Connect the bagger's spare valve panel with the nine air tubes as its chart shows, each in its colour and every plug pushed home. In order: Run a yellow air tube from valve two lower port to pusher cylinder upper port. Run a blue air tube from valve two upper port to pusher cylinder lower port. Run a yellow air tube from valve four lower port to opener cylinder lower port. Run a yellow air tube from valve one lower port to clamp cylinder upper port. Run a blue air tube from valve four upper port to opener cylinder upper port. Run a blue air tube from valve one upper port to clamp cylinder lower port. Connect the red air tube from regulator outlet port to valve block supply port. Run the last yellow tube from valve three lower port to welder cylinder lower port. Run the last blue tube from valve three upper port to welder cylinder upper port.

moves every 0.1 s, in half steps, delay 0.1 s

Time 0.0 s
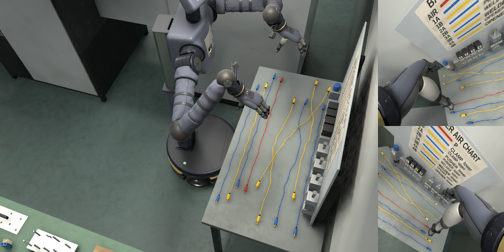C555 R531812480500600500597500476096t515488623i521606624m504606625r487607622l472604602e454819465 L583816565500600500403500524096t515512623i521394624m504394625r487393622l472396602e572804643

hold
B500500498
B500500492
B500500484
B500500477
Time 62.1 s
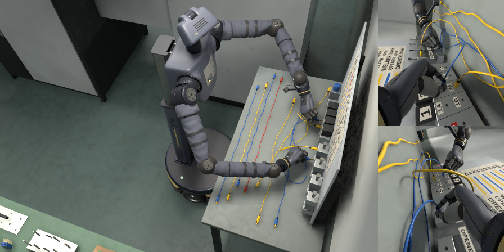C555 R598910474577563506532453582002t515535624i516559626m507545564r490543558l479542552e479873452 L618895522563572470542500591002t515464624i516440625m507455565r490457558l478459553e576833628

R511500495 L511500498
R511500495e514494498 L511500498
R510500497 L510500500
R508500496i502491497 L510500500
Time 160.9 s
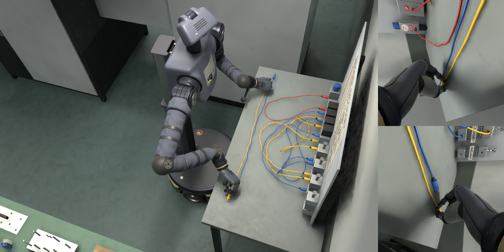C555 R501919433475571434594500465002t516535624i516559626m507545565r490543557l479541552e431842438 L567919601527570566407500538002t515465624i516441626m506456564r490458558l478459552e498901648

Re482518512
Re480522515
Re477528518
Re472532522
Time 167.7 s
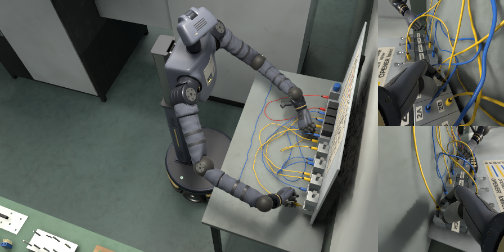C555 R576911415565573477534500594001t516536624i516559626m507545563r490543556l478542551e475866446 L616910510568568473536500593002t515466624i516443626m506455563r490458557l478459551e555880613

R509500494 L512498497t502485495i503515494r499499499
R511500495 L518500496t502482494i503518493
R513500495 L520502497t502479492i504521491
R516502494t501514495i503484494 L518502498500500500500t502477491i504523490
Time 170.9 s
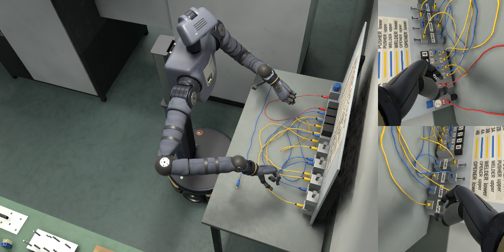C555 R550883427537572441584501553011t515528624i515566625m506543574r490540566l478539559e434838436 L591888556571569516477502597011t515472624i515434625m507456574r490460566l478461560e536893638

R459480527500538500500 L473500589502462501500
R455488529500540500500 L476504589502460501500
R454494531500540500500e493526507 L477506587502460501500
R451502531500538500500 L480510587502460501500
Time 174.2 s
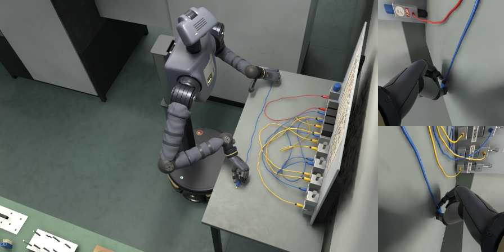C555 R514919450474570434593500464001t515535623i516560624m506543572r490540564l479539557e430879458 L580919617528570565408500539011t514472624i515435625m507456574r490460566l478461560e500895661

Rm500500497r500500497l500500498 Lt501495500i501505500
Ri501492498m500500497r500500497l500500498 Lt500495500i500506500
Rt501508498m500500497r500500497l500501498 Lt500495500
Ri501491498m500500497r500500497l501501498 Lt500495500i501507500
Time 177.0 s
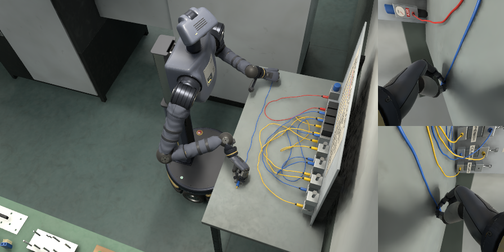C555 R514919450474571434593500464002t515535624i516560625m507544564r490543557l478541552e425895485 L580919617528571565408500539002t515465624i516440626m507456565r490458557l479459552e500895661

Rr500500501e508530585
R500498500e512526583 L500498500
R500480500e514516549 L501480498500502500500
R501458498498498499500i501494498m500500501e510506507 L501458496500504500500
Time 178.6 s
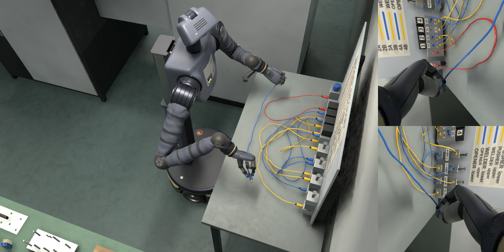C555 R528882440521570432596500529001t515536624i516559625m507545563r489543556l478542551e425879461 L584888580564569534453500588001t515465624i516441625m507456564r490457557l478459552e527894649

R537464472501464498500e510454451 L513482416499536502500t502485495i502515495m499499499
R537468472501464498500e511456457 L516484413499536502500
R540472472501464498500e517452456 L518488410498536499500
R543478471500464500500e521452456 L521492409498536499500
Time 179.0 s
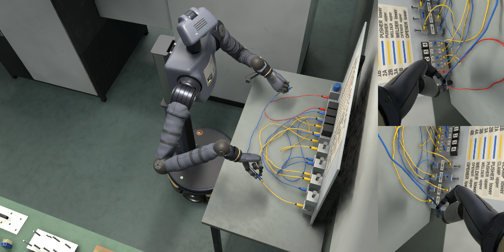C555 R537874435538570440584500554001t515536624i516559625m507545563r489543556l478542551e428868450 L587884560570569516479500598001t515464624i516441626m506455563r490457556l478459551e537892639

R546484469500464500500e529454459 L525496407500536500500
R549490466500464500500e537460462 L527498407498534499500
R553496464501466498500e548470468 L529502405497534500500
R554500462501466498500e567494479 L529504405499534502500
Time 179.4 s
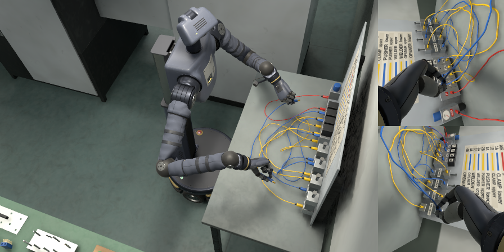C555 R548871428553570452567501574001t515536624i516559625m507545563r489543556l478542551e436859442 L593883538573569497505499600001t515464624i516441626m506455563r490457556l478459551e547888628

R559508461500466500500e586514490 L535508410500532500500
R566520463500466500500 L539518417498530499500
R563528466498472499500 L544528435497524500500
R557534472498480499500 L547538455497516500500
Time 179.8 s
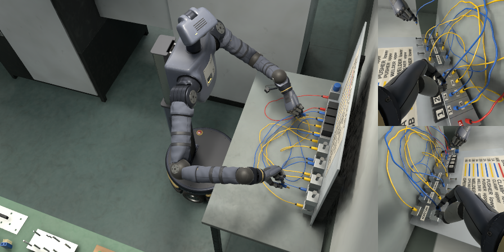C555 R562874420563571468546500589001t515536624i516559625m507545563r489543556l478542551e456862441 L600886518570569480528499596001t515464624i516441626m506455563r490457556l478459551e554881618

R546534481498488499500t502512496i502489496 L544540473498510499500
R535532486498494499500t502513496i502488496 L536538484500508500500
R525528489500496500500t502511496i502489496r500501499 L529530491
R520522492t501507498i501494498 L522522493497502500500t501490497i502511496
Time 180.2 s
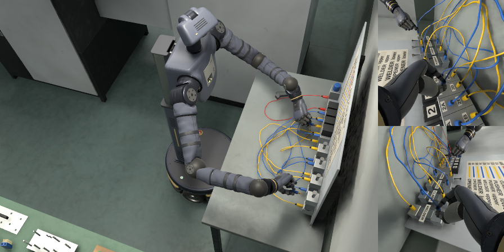C555 R572882416566570473538500593001t515536624i516559625m507545563r489543556l478542551e468864443 L609894512568569475535499594001t515464624i516441626m506455563r490457556l478459551e556879615

R511512495t501505499i501495499r501500500 L512512497498502499500t500494498i501507498
Rm500499501r500499501l500499501 L504504501m500501501
Rm500499502 Lr500500501l501500501
Rr500500501l501499501 Lt501493498
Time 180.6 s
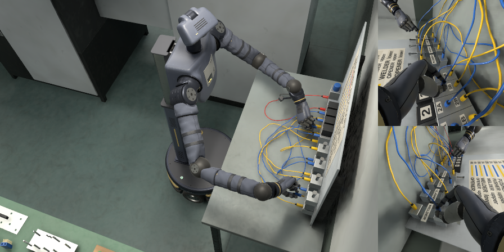C555 R574884415566570474537500593002t515535624i516560625m507545563r490543557l478541551e470864443 L612896511568568474536500593002t515465624i516441626m506455564r490457556l478459551e556879614

Rt500506498i500494498r500500501l501500501 Lt501492498i501508498m500500501
R503498500499498502500t500511496i501489496 L503500500500502500500t501488496i502513496
R504498498500498503500t501512496i502488496m500501499r500500499l500501500 L506500499500504500500t501487496i502514495m500499500
R506498499502500504500t501513496i502487496l500501499 L507498500500506500500t501486496m500500499r499500499l500500499
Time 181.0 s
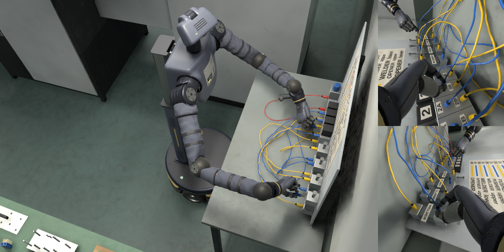C555 R574884415566571474537500593001t515536624i516559625m507544565r490542558l478541552e471864443 L612896511568568473537500593001t515464624i516441626m506456564r490457557l479459552e556879614

R506498499502500504500 L507498500498506499500
R504496498502498504500m500500499r500501499 L507498500498504499500m500500499
R504496498502498504500 L508500499500502500500
R507498497502500504500 L510500497
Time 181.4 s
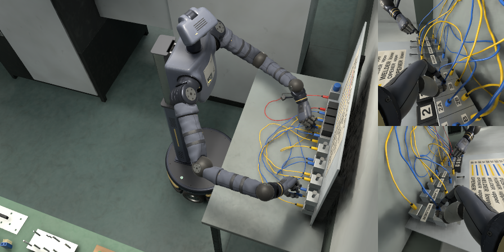C555 R575883415564573476536500593001t515536624i516559625m507545563r490543556l478542551e474862443 L614896511567568470540500591001t515464625i516441626m506455563r490457556l478459551e557877615

R508500496 L511500495
R508500496 L512500497
R510500497 L515500496t502484494i503516494
R513500495 L517500497t502481493i504519493
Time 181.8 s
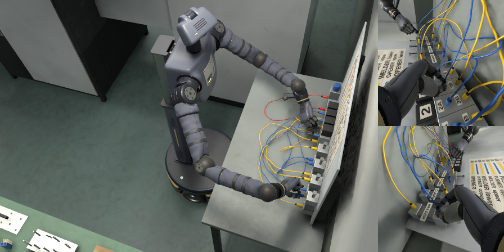C555 R576883414563574476536500593001t515536624i516559625m507545563r490543556l478542551e477861443 L616896511567568470541500591001t515464625i516441626m506455563r490457556l478459551e558876613

R516502494t501514496i502486495 L517500497t502478491i504522491
R517504493t501517494i503483493 L521502495t501476490i503525489
R517502493t502519493i504481492 L525504496t500474489i502527487
R520504492t501522491i504478491 L524504497t500473488i502529486
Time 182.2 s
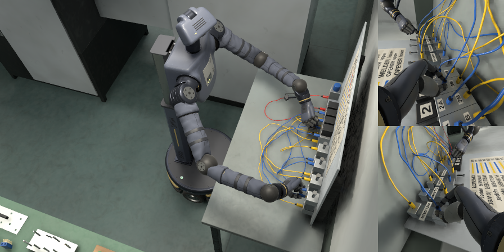C555 R578883413563574476536500593001t516536624i516558625m507545563r490543556l478542551e480860444 L617896510567568470541500591000t518463624i519441626m506455563r490457556l478459551e559875612

R526506491t501525489i503476489
R525504493498500499500t501527488i503474487
Ri502473487
R515506496
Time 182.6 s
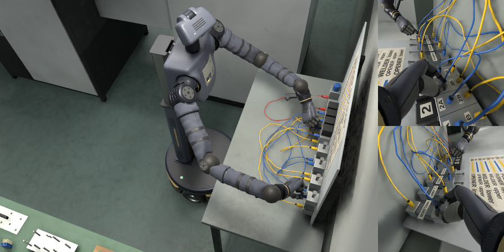C555 R580883413563574476536500593000t517537624i517558625m507545563r490543556l478542551e482859444 L618895510567568470541500591000t517463624i516441626m506455563r490457556l478459551e559875612

Rt500526488
hold
Rt499521491i504479490 Lt501479491i504523490
R508504499t499508497i501492497 L512502501t500492497i501509497
R502502501t500499500i500501500 L503500502t500501500i501499500
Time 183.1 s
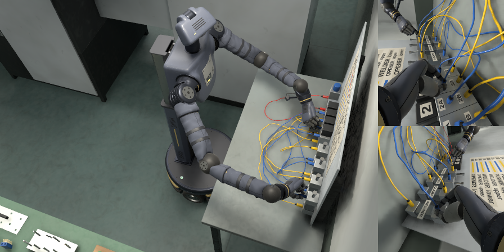C555 R580883413563574476536500593000t518536624i516558625m507545563r490543556l478542551e482859444 L618895510567568470541500591000t517463624i515440626m506455563r490457556l478459551e559875612

R500502500t500498500i500502500 L499500502t500502500i501498500
R497500500t500497500i500503500 L498502499t500504500i501498500
Rt500497500i500504500 L497500500t500504500i500497500
R496496502t499492500i500508500m500501503r500500503l500500502 L496496502t499508500i499494499m500499503r500501504l500501503
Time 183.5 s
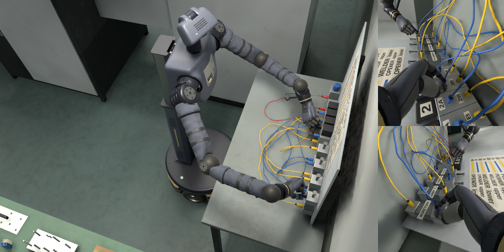C555 R580883413563574476536500593005t518533624i516561625m507545563r490543556l478542551e481860444 L618895510567568470540500591005t517466624i516437626m506455563r490457556l478459551e559875612

R487482505t498493500i499506500m500500505r500498506l501498505 L484484508t499507500m500500505
R470466511t498495500m500499508r500499503l500499503 L468468514500498500500t499505500i499497499m500503506l501503504
R452452515m499498508r500498505l501498505 L454454524i499500500m500501506r501503504l501501504
R440444519t499500500r500498503 L444446531500496500500m500499504r501502504l501501504
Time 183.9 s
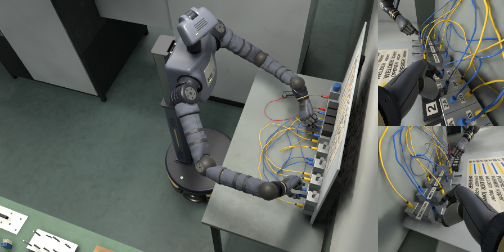C555 R574876415563574476536500593014t516526624i515567625m507544571r490542561l478540556e474860442 L611889513567568471540500592013t516473624i515432625m506457569r490459561l478461556e558876617

R430448516m500500502r500498503 L439446540m500499504
R423456511502502501500m500500502r500500502l500500502 L437452546t499501500r500500502
R424468507r500500502e419480486 L444462548l500500501
R429478503l500500501 L452468547m500500502r499500502l500500501
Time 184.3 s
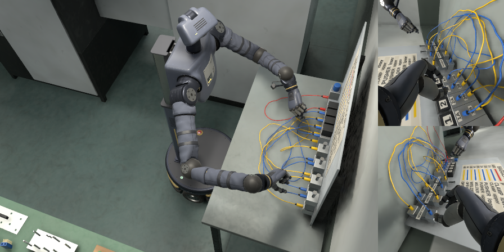C555 R557866417562574475537500593014t515526624i515568625m506543574r490540565l479539559e456857438 L598879522568568472538500592014t515474624i515432625m506456573r491461565l479461559e557878626

R441484500 L459476540m500500501
R451488500 L467480533r500499501
R461492499 L474486526
R473494500 L482490519e493504510
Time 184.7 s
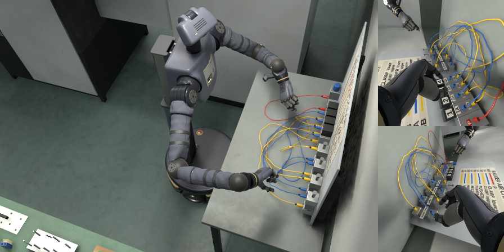C555 R546863417562574475537500593014t515526624i515568625m506543574r490540566l479539559e445854438 L590874530568568472538500592015t515474624i515432625m506456574r490460566l479461559e556878632

R486496500 L490494510
hold
hold
hold
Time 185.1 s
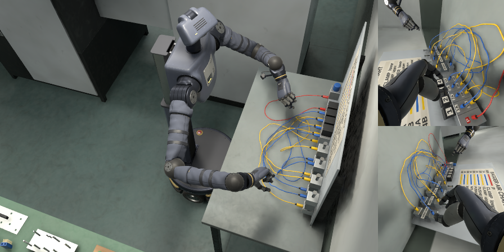C555 R544863417562574475537500593014t515526624i515568625m506543574r490540566l479539559e443854438 L589873531568568472538500592015t515474624i515432625m506456574r490460566l479461559e555879633

R499500502
hold
hold
hold
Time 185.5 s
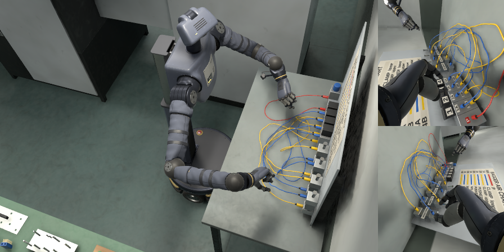C555 R544863417562574475537500593014t515526624i515568625m506543574r490540566l479539559e443854438 L589873531568568472538500592015t515474624i515432625m506456574r490460566l479461559e555879633

hold
hold
hold
hold
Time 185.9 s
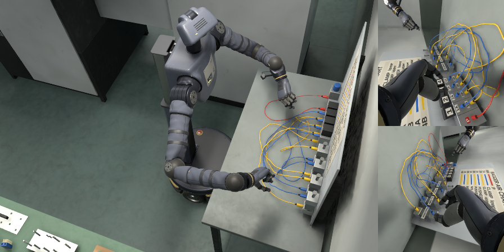C555 R544863417562574475537500593014t515526624i515568625m506543574r490540566l479539559e443854438 L589873531568568472538500592015t515474624i515432625m506456574r490460566l479461559e555879633

hold
hold
hold
hold
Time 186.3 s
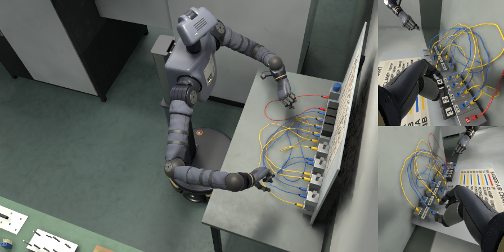C555 R544863417562574475537500593014t515526624i515568625m506543574r490540566l479539559e443854438 L589873531568568472538500592015t515474624i515432625m506456574r490460566l479461559e555879633

done
